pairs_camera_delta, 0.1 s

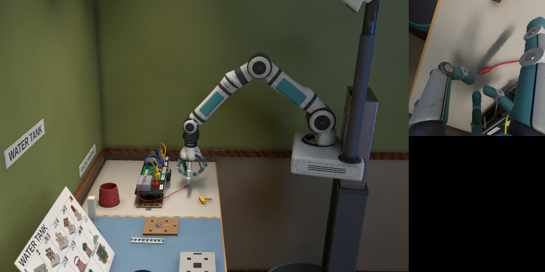R -68 186 2032, -3 94 34, -94 -14 32, 24, tips 0 -20 133, 112 -36 130, 12 16 132, -12 16 132, -113 -37 129. Base. Camera 902, 3 -94 -33

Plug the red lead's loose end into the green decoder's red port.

position x=-11 y=+20 z=-4 rotation rx=-0.6 ry=+0.6 rz=-0.2 grip=-1 thumb thumb_x=+0 thumb_y=-1 thumb_z=+0 index index_x=+0 index_y=+0 index_z=+0 middle middle_x=+0 middle_y=+0 middle_z=+0 ring ring_x=+0 ring_y=+0 ring_z=+0 little little_x=+0 little_y=+0 little_z=+0 | base forward=+0 left=+0 turn_left=+0.0
